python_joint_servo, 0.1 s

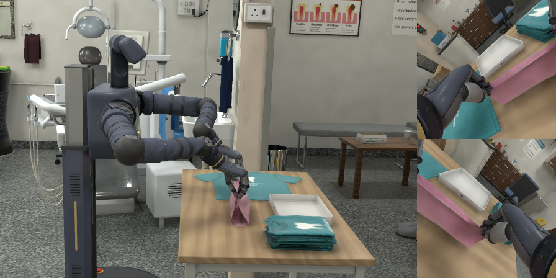R joints 67 76 -77 124 42 -53 56, 518 -295 117, 17 2 -99, 98 11 17, 0, tips 15 39 124, 22 51 126, 4 51 125, -12 47 122, -28 49 109. L joints 87 8 -99 105 38 -86 97, 514 -81 116, 16 -2 -99, -98 9 -16, 0, tips 14 -43 124, 22 -51 126, 2 -50 124, -12 -47 122, -28 -49 109. Torso joints 557. Base. Camera 377 -2135 705, 1 98 -21, 100 -1 3
right.servo_j([1.162, 1.326, -1.346, 2.165, 0.738, -0.923, 0.979])
right.gripper.move(0.000)
right.move_thumb(0.015, 0.039, 0.124)
right.move_index(0.022, 0.051, 0.126)
right.move_middle(0.004, 0.051, 0.125)
right.move_ring(-0.012, 0.047, 0.122)
right.move_little(-0.028, 0.049, 0.109)
left.servo_j([1.514, 0.145, -1.720, 1.828, 0.662, -1.498, 1.697])
left.gripper.move(0.000)
left.move_thumb(0.014, -0.043, 0.124)
left.move_index(0.022, -0.051, 0.126)
left.move_middle(0.002, -0.050, 0.124)
left.move_ring(-0.012, -0.047, 0.122)
left.move_little(-0.028, -0.049, 0.109)
torso.move(0.557)
base.move(0.000, 0.000, 0.000)

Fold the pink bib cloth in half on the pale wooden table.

right.servo_j([1.112, 1.359, -1.357, 2.204, 0.640, -0.882, 1.046])
right.move_thumb(0.020, 0.075, 0.105)
right.move_index(0.018, 0.029, 0.114)
right.move_middle(0.005, 0.042, 0.120)
right.move_little(-0.028, 0.050, 0.109)
left.servo_j([1.490, 0.145, -1.750, 1.875, 0.596, -1.527, 1.752])
left.move_thumb(0.020, -0.077, 0.105)
left.move_index(0.019, -0.028, 0.115)
left.move_middle(0.004, -0.041, 0.120)
